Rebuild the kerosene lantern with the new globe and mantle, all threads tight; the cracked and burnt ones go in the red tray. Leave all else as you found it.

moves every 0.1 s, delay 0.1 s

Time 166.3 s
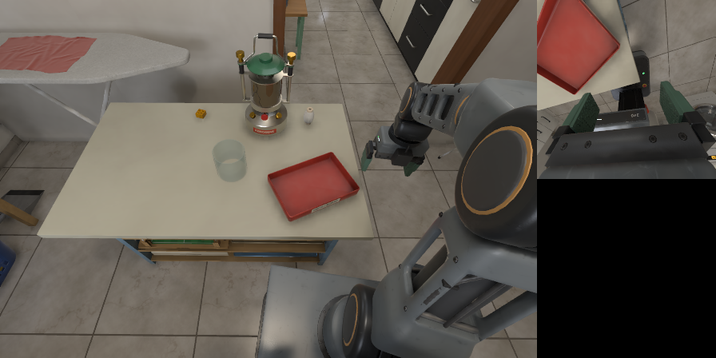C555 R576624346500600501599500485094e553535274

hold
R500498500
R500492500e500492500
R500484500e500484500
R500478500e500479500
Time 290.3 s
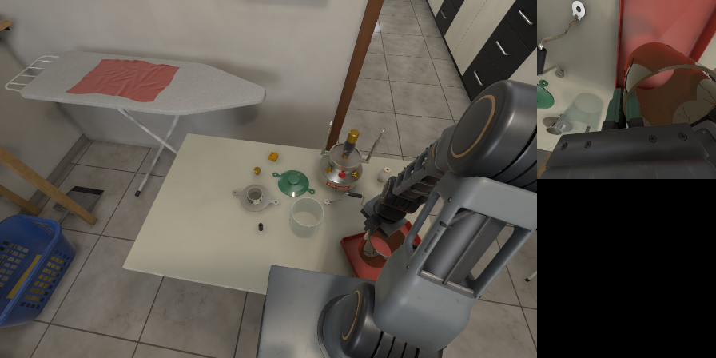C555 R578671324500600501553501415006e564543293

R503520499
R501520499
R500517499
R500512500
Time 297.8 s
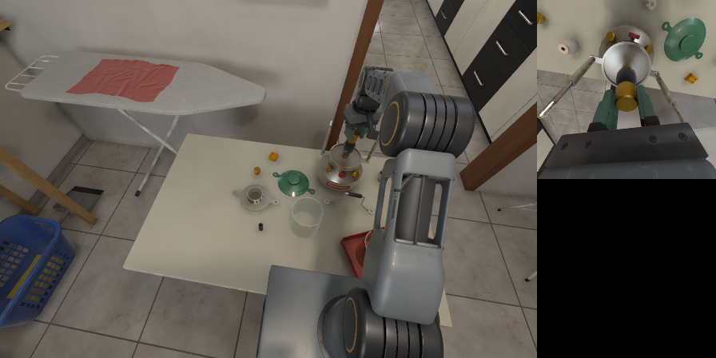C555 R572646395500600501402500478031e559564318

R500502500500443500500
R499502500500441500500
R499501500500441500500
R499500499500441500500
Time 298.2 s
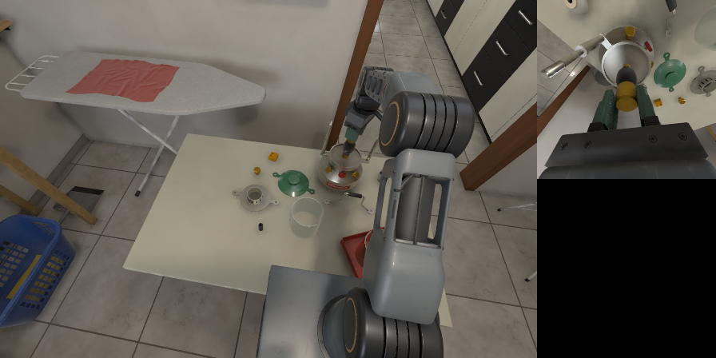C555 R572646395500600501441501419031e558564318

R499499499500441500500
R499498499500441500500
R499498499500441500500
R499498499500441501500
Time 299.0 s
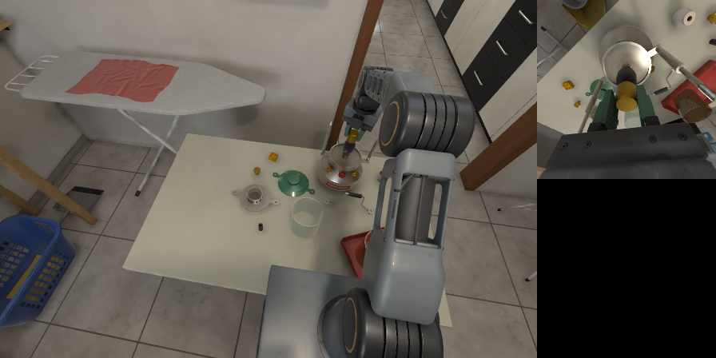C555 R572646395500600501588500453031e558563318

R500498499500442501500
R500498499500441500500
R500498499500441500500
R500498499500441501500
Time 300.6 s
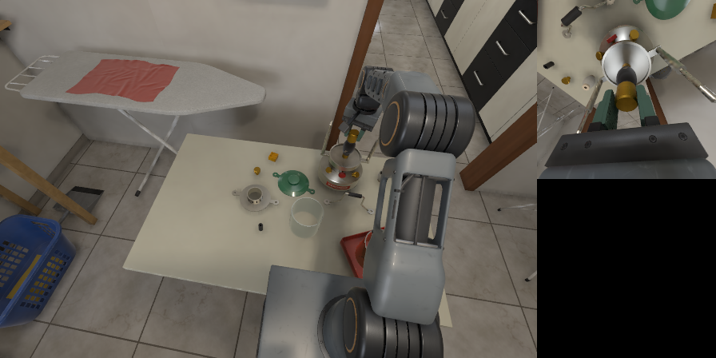C555 R572646395500600501415500553031e558563318

R500500500
hold
hold
hold
R500500500500500500510
R500500500500500500507
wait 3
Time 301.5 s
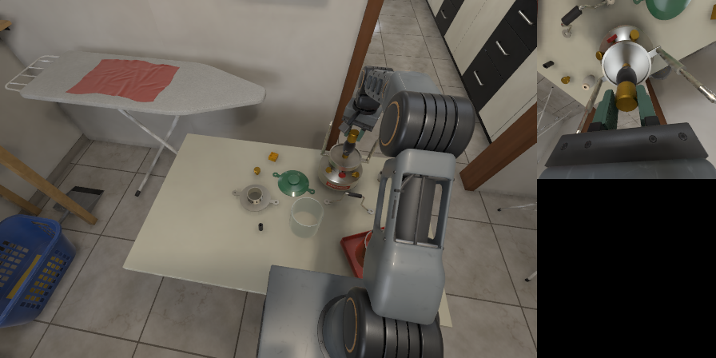C555 R572646395500600501415500553033e558563318

hold
R500500500500502500500
R500499499500519500500
R500499499500542500500
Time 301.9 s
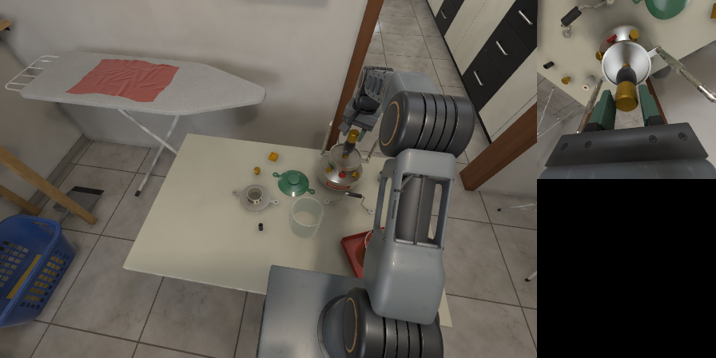C555 R572646395500600501417500556038e558563318

R500499500500555500500
R500499500500558500500
R500500500499558500500
R500500500499558500500
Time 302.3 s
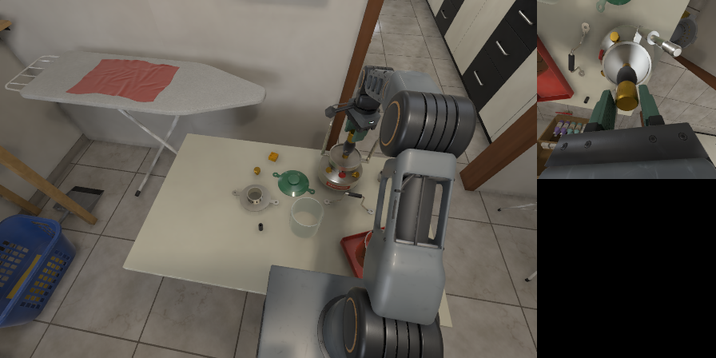C555 R572645395500600501481499598038e558563318

R500500500500558500500
R500500500500559500500
R500500500500558500500
R500500500500559500500
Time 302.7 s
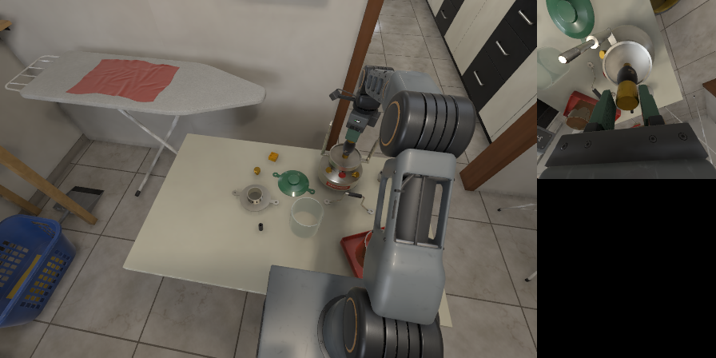C555 R572645395500600500561500579038e559563318

R500500500500559500500
R500500500500559500500
R501500500500559500500
R500500500500558500500
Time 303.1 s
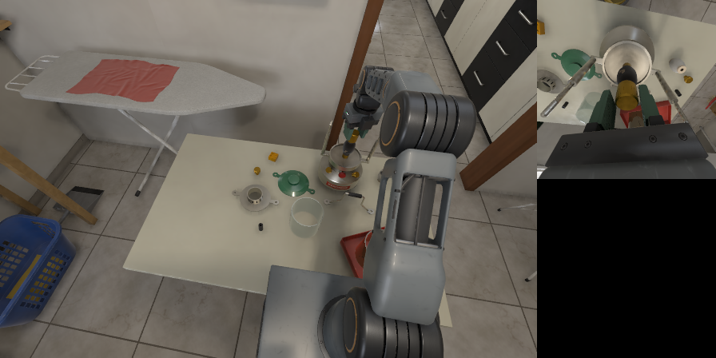C555 R572645395500600501600500506038e558563318

R500499500500558500500
R500500500500558500500
R500500500500558500500
R500500500500558500500
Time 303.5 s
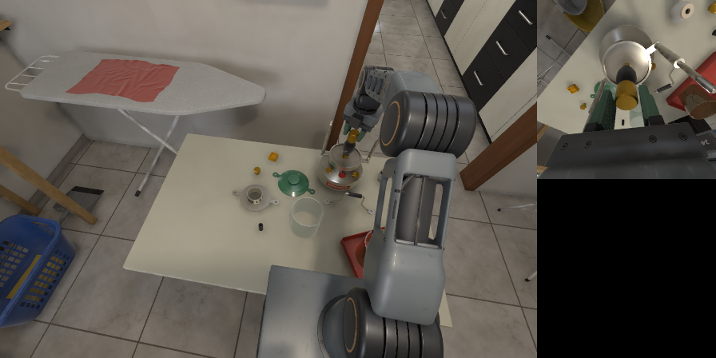C555 R572645395500600501571501429038e558563318

R500500500500558500500
R500500500500558500500
R500500500500559500500
R500500500500558500462
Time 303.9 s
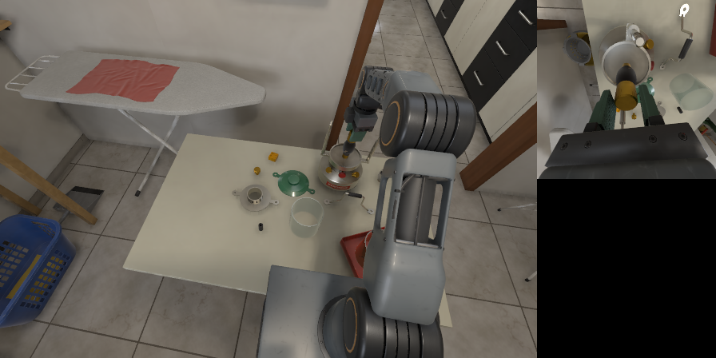C555 R572645395500600501494501400038e558563318

R500500500500540500500
R500500500500517500500
hold
R500500499500498500500
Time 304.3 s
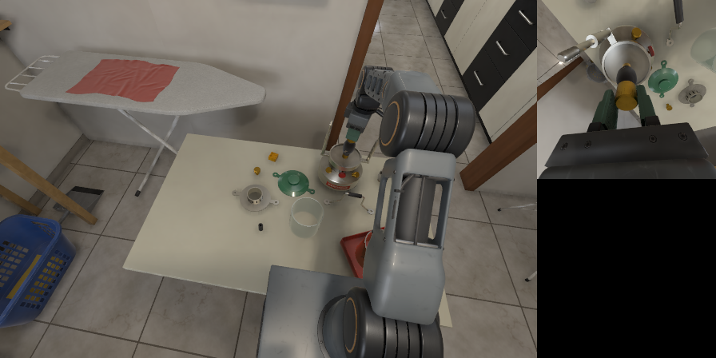C555 R572645395500600501449501414031e558563318

R500500499500481500500
R500500499500458500500
R500500499500444501500
R500500499500441501500
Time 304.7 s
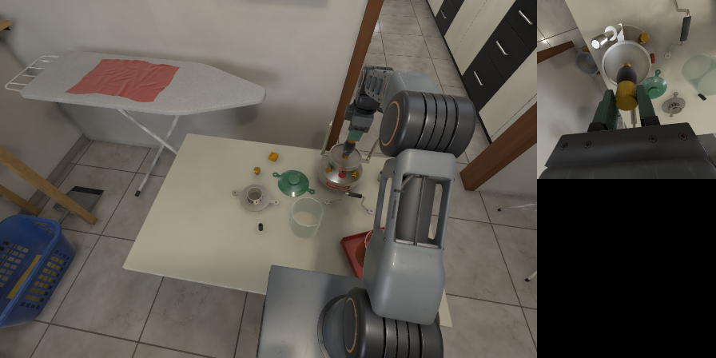C555 R572645395500600501486501401031e558563318

R500500499500441500500
R500500499500441500500
R500500499500441500500
R500500499500441500500
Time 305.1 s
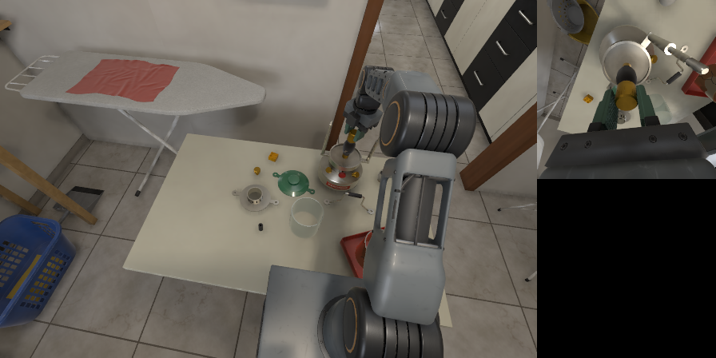C555 R572645395500600501565501424031e558563318

R500500499500441500500
R500500500500441500500
R500500500500442500500
R500500500500441500500
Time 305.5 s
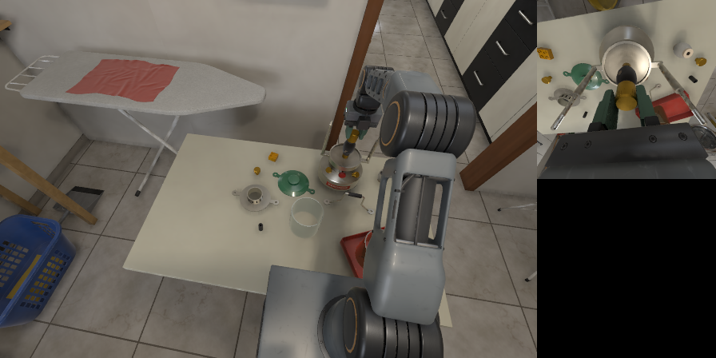C555 R572645395500600501600500499031e558563318

R500500499500441500500
R500500499500441500500
R500500499500442500500
R500500499500441500500
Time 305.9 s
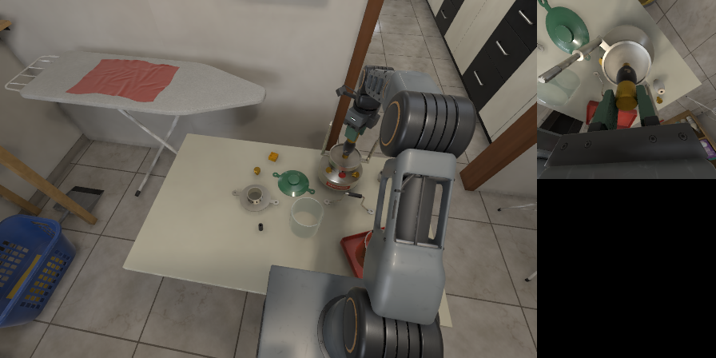C555 R572645395500600501566500575031e558563318

R500500499500442500500
R500500499500441500500
R500500499500442500500
R500500499500442500500
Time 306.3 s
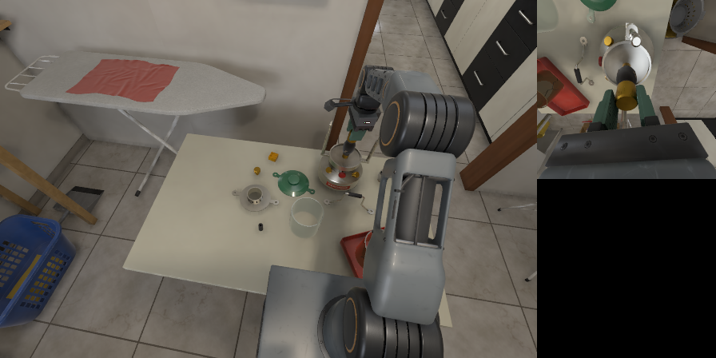C555 R572645395500600501487500599031e558563318

R500500499500442500500
R500500499500443500500
R500500499500461500500
R500500499500483500500
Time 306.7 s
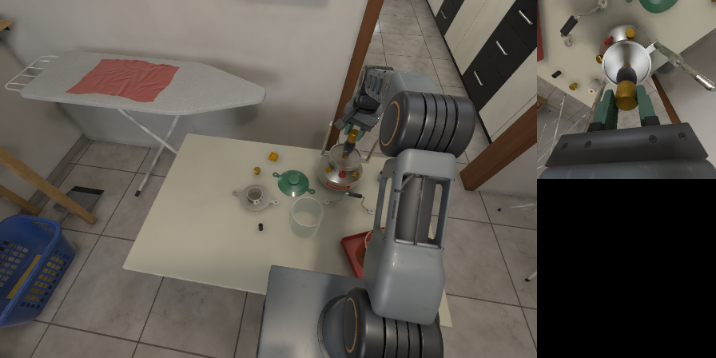C555 R572645395500600501419500559031e558563318

hold
hold
R500500499500501500510
R500500499500501500507
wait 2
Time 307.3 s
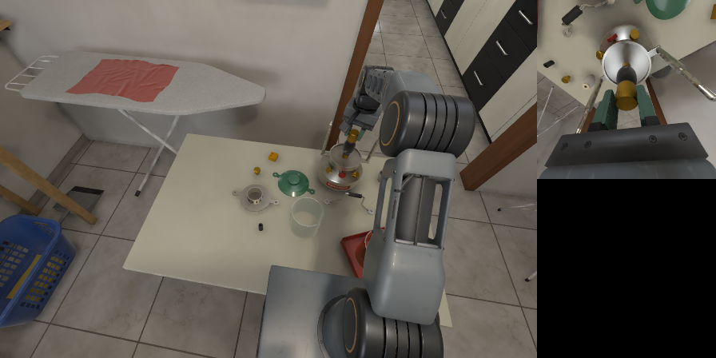C555 R572645395500600501415500553031e558563318

hold
hold
R500500500500502500500
R500499500500519500500
R500499500500541500500
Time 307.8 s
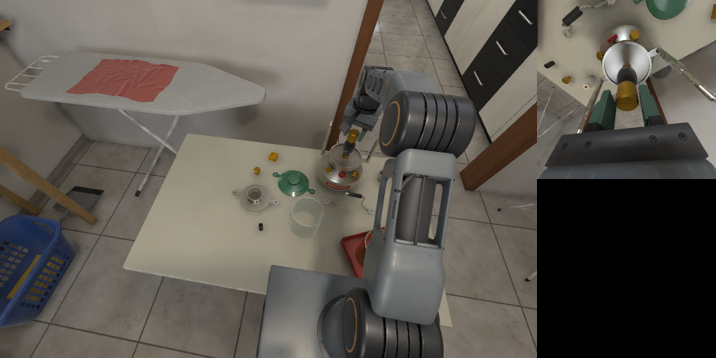C555 R572645395500600501416500554038e558563318

R500500500500555500500
R500500500500558500500
R500500500500559500500
R500500500500558500500
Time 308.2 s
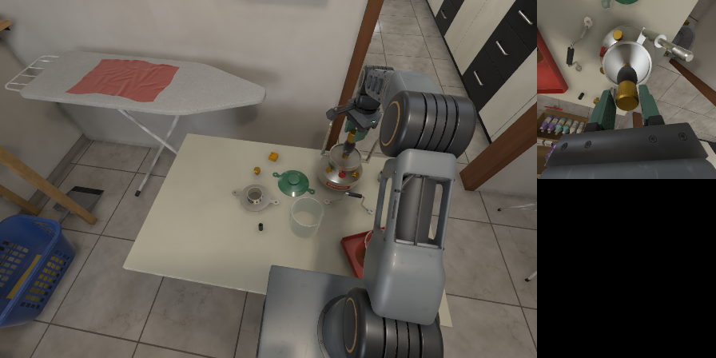C555 R572645395500600501471500596038e558563318

R500500500500558500500
R500500500500558500500
R500500500500559500500
R500500500500559500500
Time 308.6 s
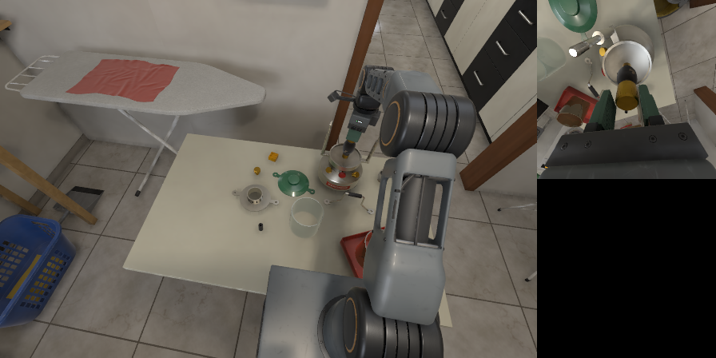C555 R572645395500600501552499585038e558563318

R500500500500558500500
R500500500500559500500
R500500500500558500500
R500500500500558500500
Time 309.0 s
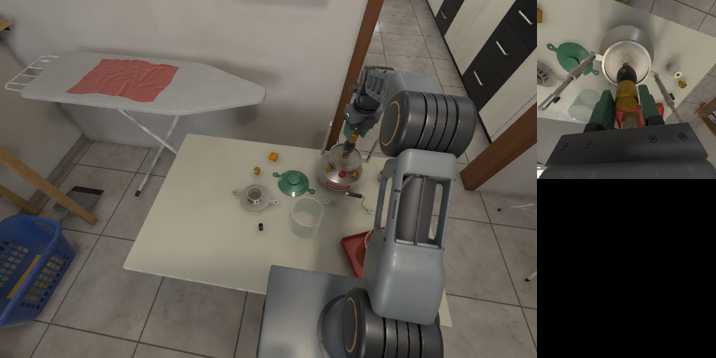C555 R572645395500600501599500517038e558563318

R500500500500559500500
R500500500500559500500
R500500500500559500500
R500500500500558500500
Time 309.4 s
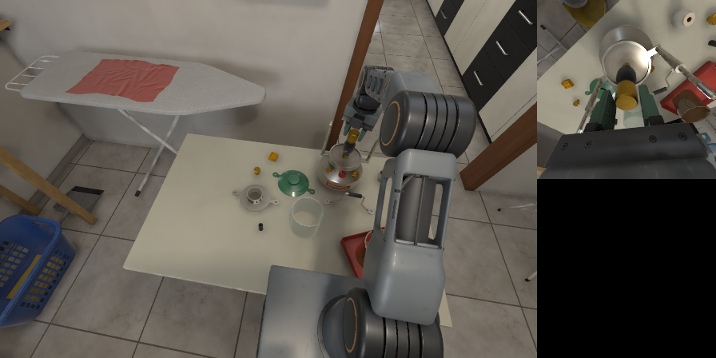C555 R572645395500600501577500437038e558563318

R500500500500558500500
R500500500500558500500
R500500500500559500500
R500500500500557500462
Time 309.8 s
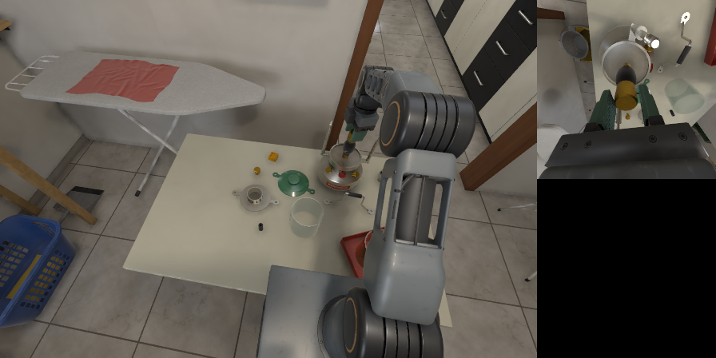C555 R572645395500600501504501400038e558563318

R500500500500539500500
R500500500500517500500
hold
hold
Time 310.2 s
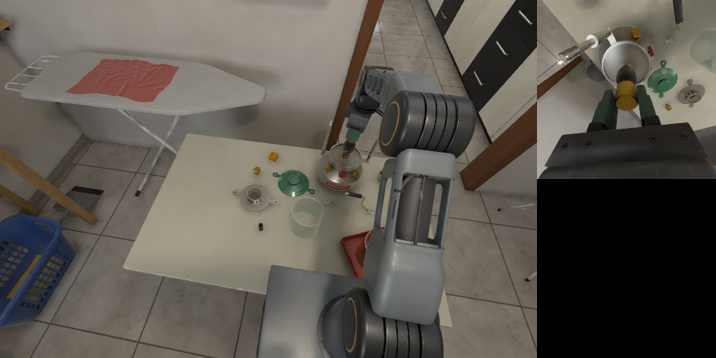C555 R572645395500600501450501414031e558563318

hold
R500500499500498500500
R500500499500480500500
R500500499500458500500
R500500499500445500500
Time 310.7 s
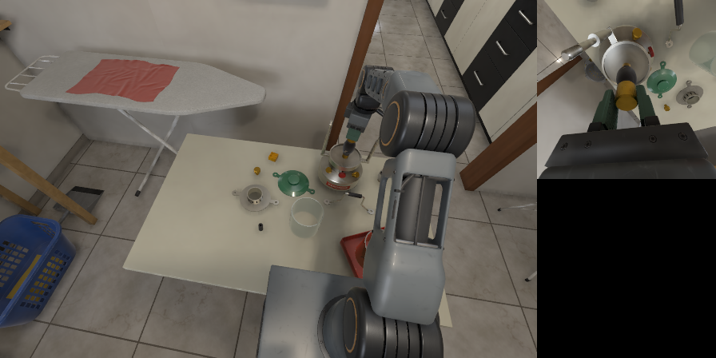C555 R572645395500600501459501409031e558563318

R500500499500441500500
R500500499500441500500
R500500499500441500500
R500500499500440500500
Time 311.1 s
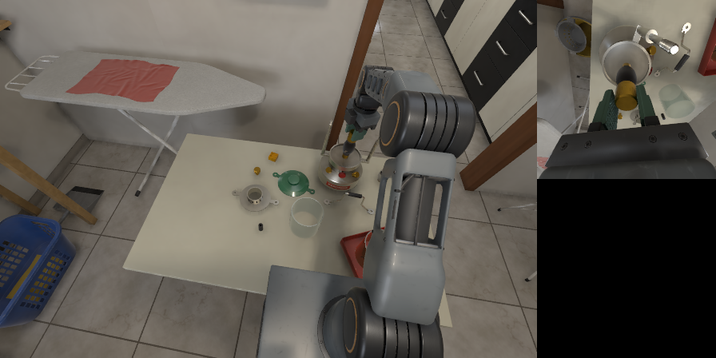C555 R572645395500600501538501407031e558563318

R500500499500440501500
R500500499500441500500
R500500500500441500500
R500500500500440500500
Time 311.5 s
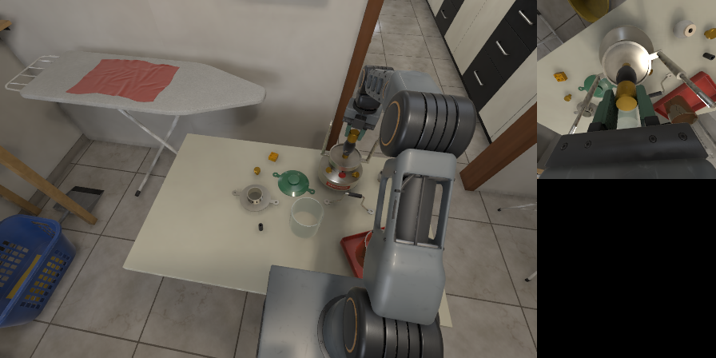C555 R572645395500600501594500467031e558563318

R500500499500442500500
R500500499500442500500
R500500499500442500500
R500500499500441500500
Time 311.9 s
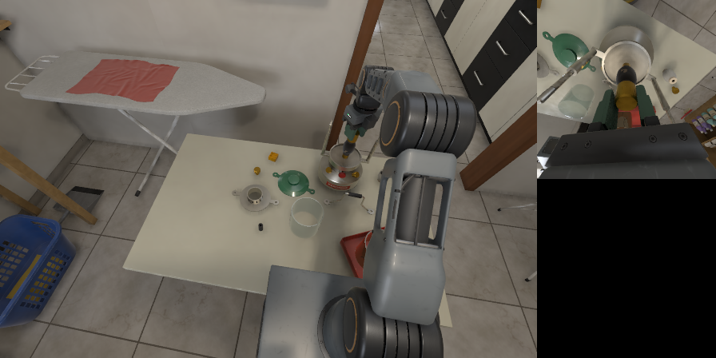C555 R572645395500600501587499550031e558563318

R500500499500442500500
R500500499500441500500
R500500499500441500500
R500500499500442500500
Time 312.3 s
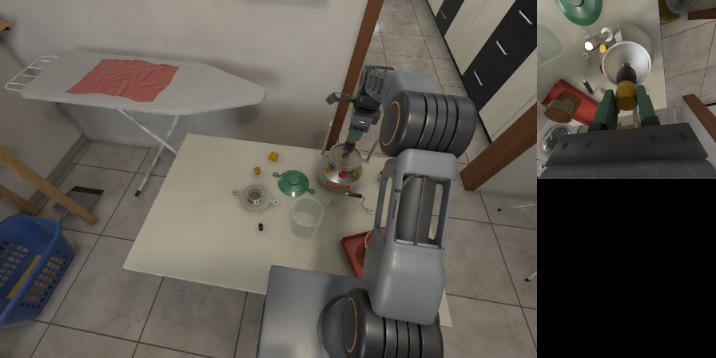C555 R572645395500600501519499598031e558563318

R500500499500441500500
R500500499500441500500
R500500499500443500500
R500500499500461500500
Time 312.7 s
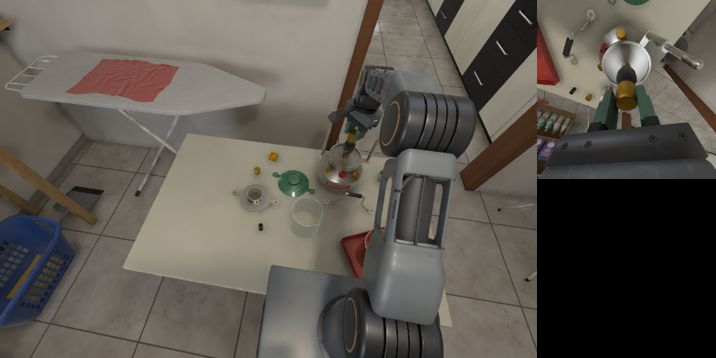C555 R572645395500600501439499579031e558563318

R500500499500483500500
hold
hold
R500500499500501500510
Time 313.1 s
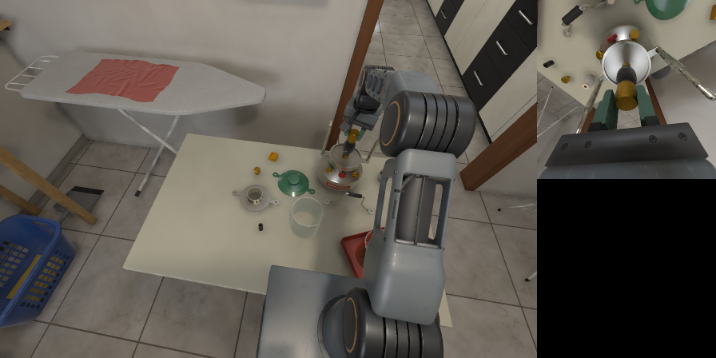C555 R572645395500600501415500553031e558563318

R500500499500501500507
hold
hold
hold
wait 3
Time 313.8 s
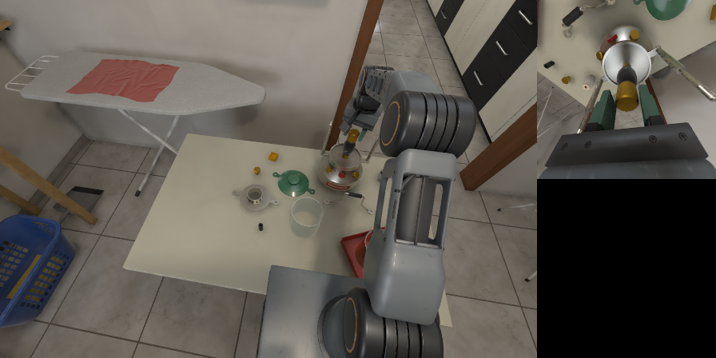C555 R572645395500600501415500553038e558563318

R500500500500502500500
R500499500500519500500
R500499500500541500500
R500500500500555500500
R500500500500559500500
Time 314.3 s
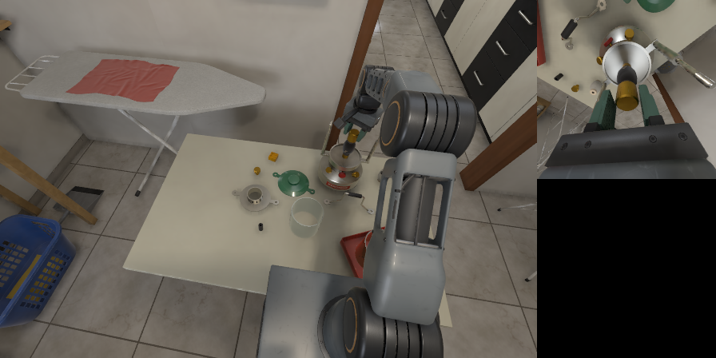C555 R572645395500600501434499575038e558563318

R500500500500558500500
R500500500500558500500
R500500500499558500500
R500500500500559500500
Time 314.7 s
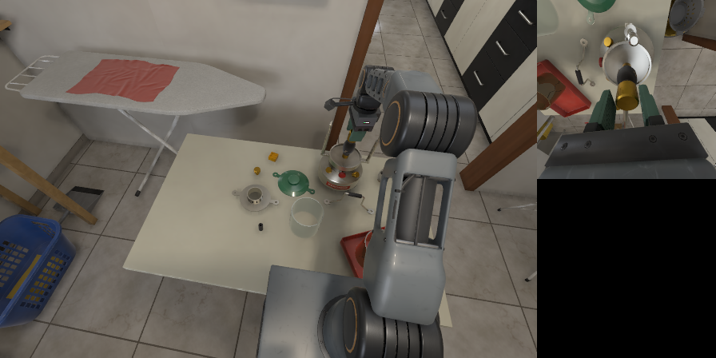C555 R572645395500600501512499599038e558563318

R500500500500559500500
R500500500500559500500
R500500500500559500500
R500500500500559500500
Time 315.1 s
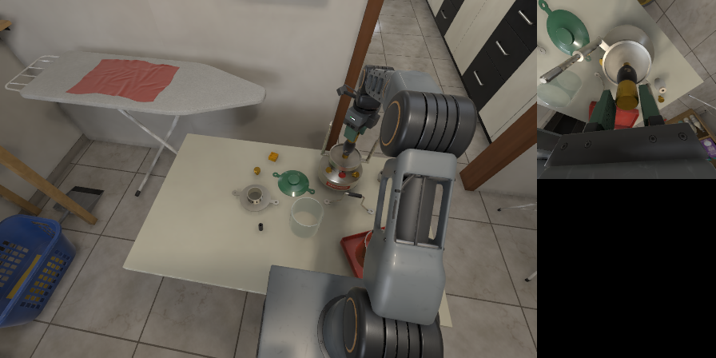C555 R572645395500600501583500556038e558563318

R500500500500559500500
R500500500500558500500
R500500500500558500500
R500500500500558500500
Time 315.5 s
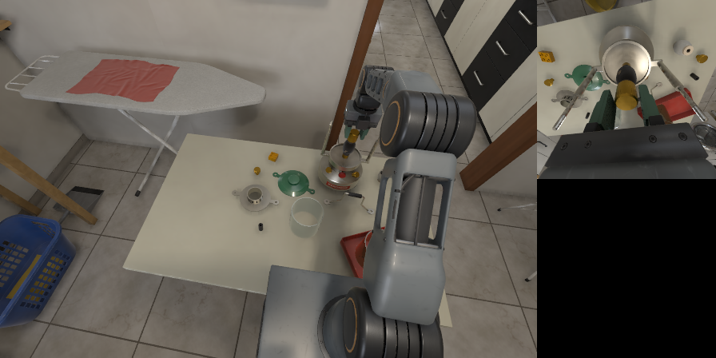C555 R572645395500600501597500475038e558563318

R500500500500559500500
R500500500500559500500
R500500500500559500500
R500500500500558500500
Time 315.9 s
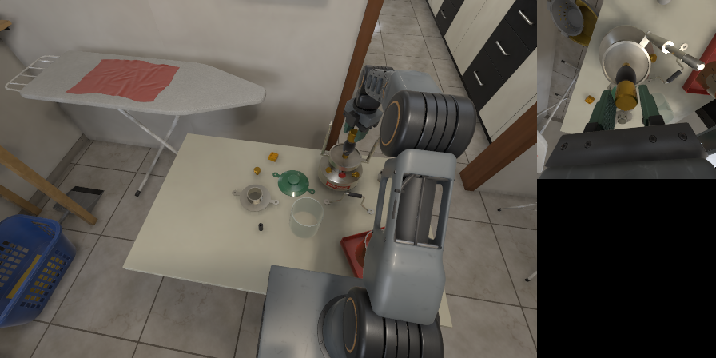C555 R572645395500600501545501411038e558563318

R500500500500558500500
R500500500500557500462
R500500500500540500500
R500500500500518500500
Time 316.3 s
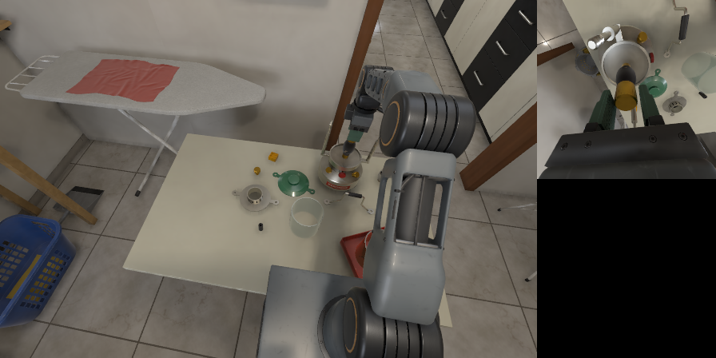C555 R572645395500600500464501407038e558563318

hold
hold
hold
R500500499500498500500
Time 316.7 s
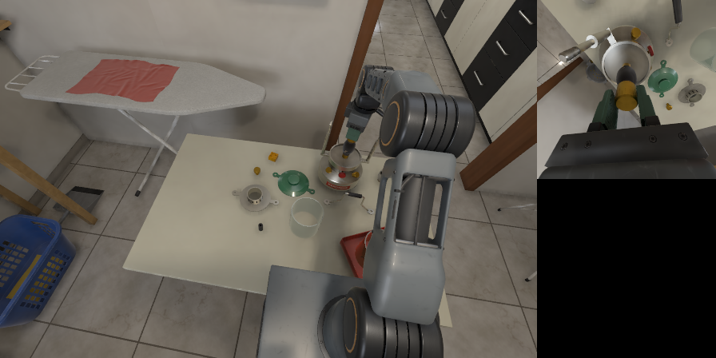C555 R572645395500600501449501414031e558563318

R500499499500480500500
R500499499500458500500
R500499499500445500500
R500499499500441500500
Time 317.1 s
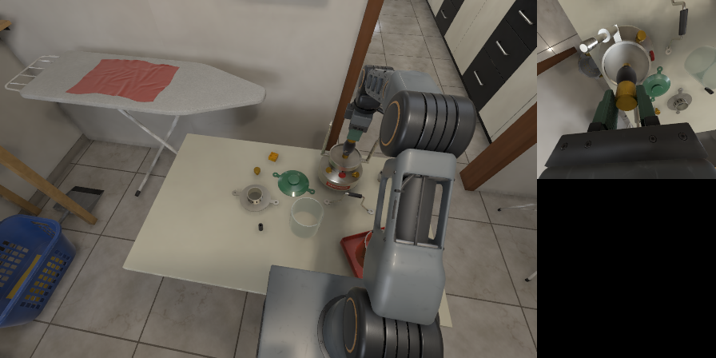C555 R572645395500600501476501403031e558563318

R500499499500441500500
R500499499500441500500
R500499499500441500500
R500499499500440500500
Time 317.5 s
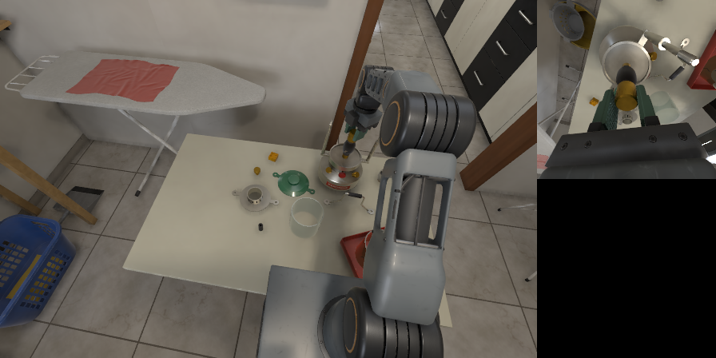C555 R572645395500600501556501417031e558563318

R500499499500441500500
R500499499500441500500
R500499499500441500500
R500499499500441500500
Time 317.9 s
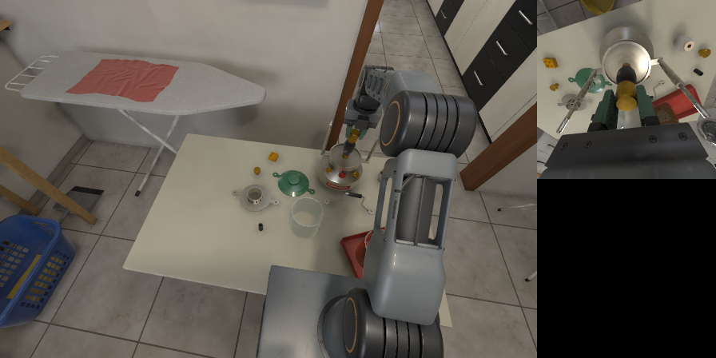C555 R572645395500600501599500488031e558563317

R500499499500441500500
R500499499500440500500
R500499499499441500500
R500499499499440500500
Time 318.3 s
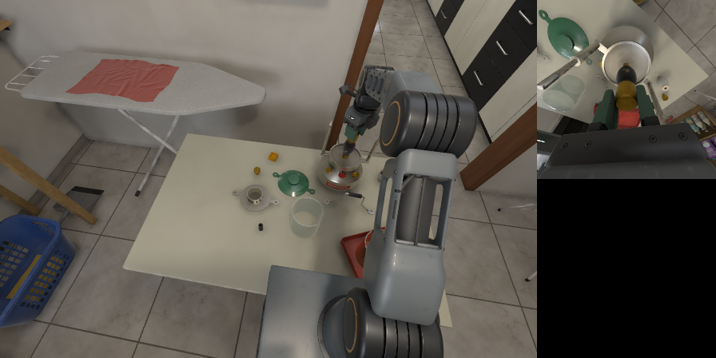C555 R572645395500600501575499566031e558563317

R500499499500441500500
R500499499500441500500
R500499499500441500500
R500499499500441500500
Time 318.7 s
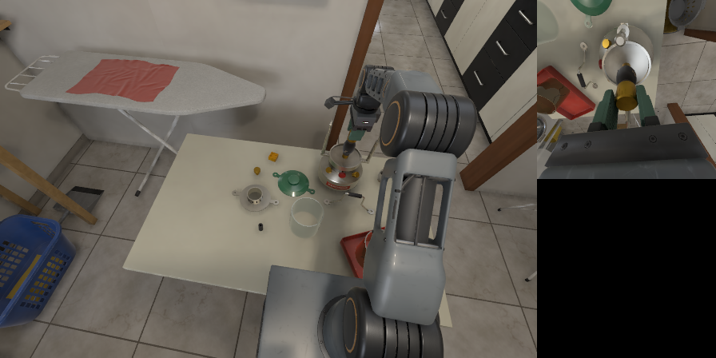C555 R572645395500600501498499600031e558563317

R500498499500442500500
R500497500500444500500
R500497500499460500500
hold
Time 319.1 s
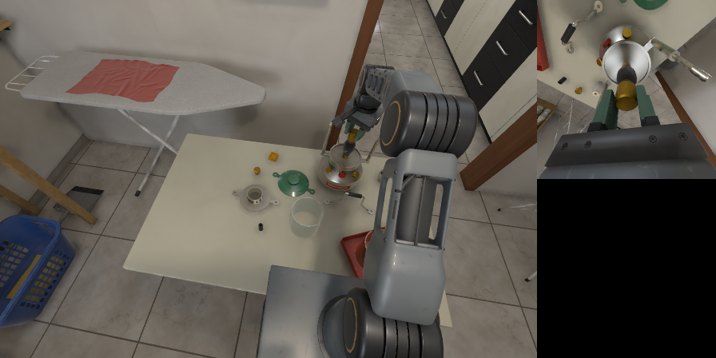C555 R572644395500600501425499566031e558563317

R500500500500497500500
hold
hold
hold
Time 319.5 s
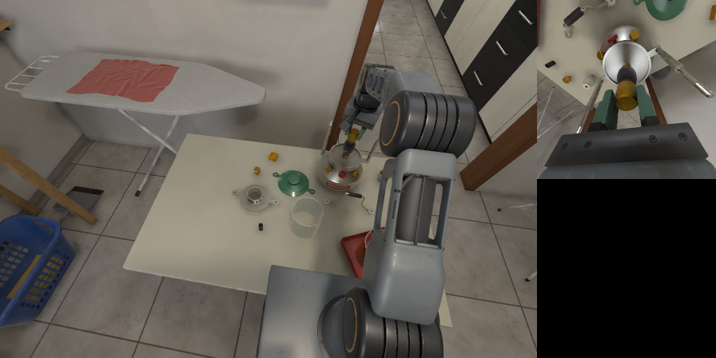C555 R572644395500600500415500553031e558563318

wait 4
R500491500
R501481499
R505471496500503500500
R511467492500506500500
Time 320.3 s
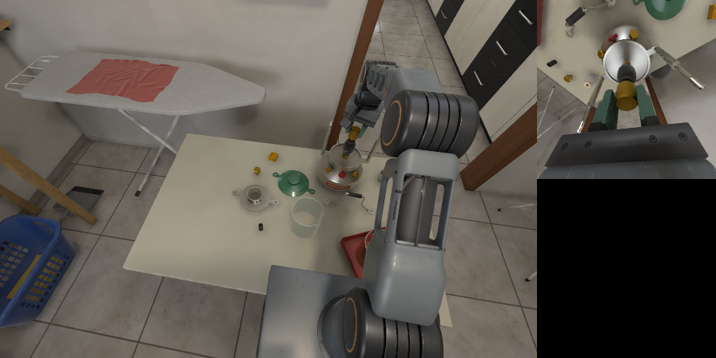C555 R572641395500600500415500553031e558562317

R519469485500509500500
R526477478500511500500
R532488474500511500500
R534499473500510500500
